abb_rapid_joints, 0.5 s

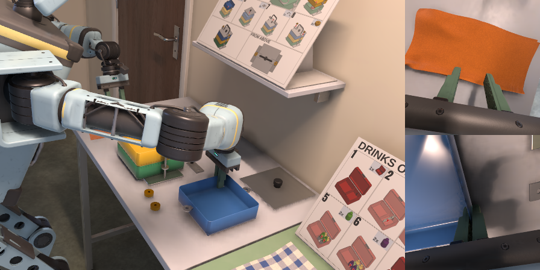R joints 115 52 -106 91 89 -72 -139, 535 -333 22, 0 0 -100, 2 100 0, 3. L joints 104 60 -90 120 -90 65 -32, 428 201 60, 1 -37 -93, -100 -2 0, 40. Torso joints 407. Base. Camera -88 -1098 711, 51 72 -48, 84 -54 9
T_ROB_R: MoveAbsJ [115.1,52.1,-106.4,91.3,88.6,-72.2,-139.1], vmax, fine, tool0;
T_ROB_R: g_MoveTo 2.8;
T_ROB_L: MoveAbsJ [103.5,60.5,-90.1,119.8,-90.1,64.5,-31.9], vmax, fine, tool0;
T_ROB_L: g_MoveTo 40.4;
Set_torso [406.7];
Set_base [0.0,0.0,0.0];

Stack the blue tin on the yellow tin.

T_ROB_R: MoveAbsJ [124.3,58.2,-104.2,105.4,92.2,-81.0,-116.3], vmax, fine, tool0;
T_ROB_R: g_MoveTo 0.1;
T_ROB_L: MoveAbsJ [103.3,60.4,-90.3,119.6,-90.2,64.3,-32.0], vmax, fine, tool0;
Set_torso [408.1];
